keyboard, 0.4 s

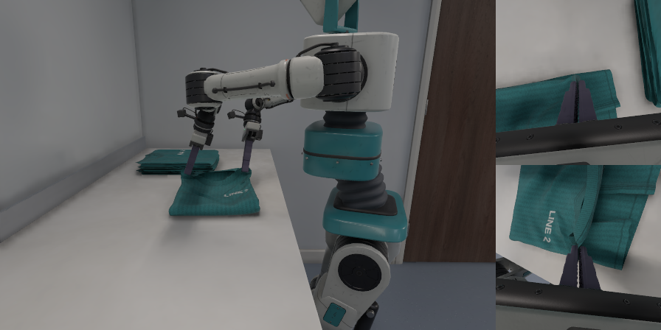R -9 320 1133, -14 90 -41, -14 40 91, 4. L -216 319 1113, -35 93 15, -2 -16 99, 4. Base. Camera 399, 0 26 97, 100 -1 0

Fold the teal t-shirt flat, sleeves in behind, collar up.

R> a1 f2 w6 j1 x1 L> a1 f3 w7 x3
